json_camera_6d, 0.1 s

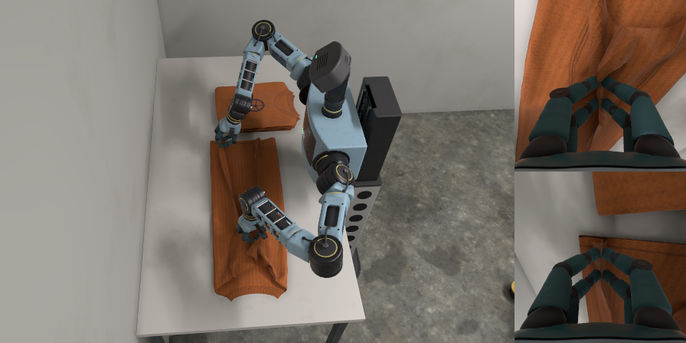R -143 -124 1915, -37 59 72, 93 16 34, 0, tips 19 -7 132, 19 9 131, -19 9 132, -19 -6 132. L -22 221 1632, -3 61 79, -87 38 -33, 0, tips 18 9 131, 19 -8 132, -19 -7 132, -19 9 132. Base. Camera 1492, 3 -61 -79
{"right": {"position": [-0.143, -0.124, 1.915], "rotation": [-0.086, -0.795, 0.601, 0.927, 0.157, 0.341], "gripper": 0.000, "thumb": [0.019, -0.007, 0.132], "index": [0.019, 0.009, 0.131], "middle": [-0.019, 0.009, 0.132], "ring": [-0.019, -0.006, 0.132]}, "left": {"position": [-0.022, 0.221, 1.632], "rotation": [0.497, 0.697, -0.518, -0.867, 0.376, -0.326], "gripper": 0.000, "thumb": [0.018, 0.009, 0.131], "index": [0.019, -0.008, 0.132], "middle": [-0.019, -0.007, 0.132], "ring": [-0.019, 0.009, 0.132]}, "base": [0.000, 0.000, 0.000]}

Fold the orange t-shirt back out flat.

{"right": {"position": [-0.139, -0.118, 1.922], "rotation": [-0.087, -0.790, 0.607, 0.919, 0.171, 0.355], "gripper": 0.000, "thumb": [0.019, 0.023, 0.112], "index": [0.019, -0.031, 0.101], "middle": [-0.019, -0.031, 0.101], "ring": [-0.019, 0.035, 0.099]}, "left": {"position": [-0.013, 0.228, 1.647], "rotation": [0.552, 0.669, -0.498, -0.834, 0.424, -0.354], "gripper": 0.000, "thumb": [0.019, -0.021, 0.113], "index": [0.019, 0.033, 0.100], "middle": [-0.019, 0.035, 0.098], "ring": [-0.019, -0.032, 0.100]}, "base": [0.000, 0.000, 0.000]}
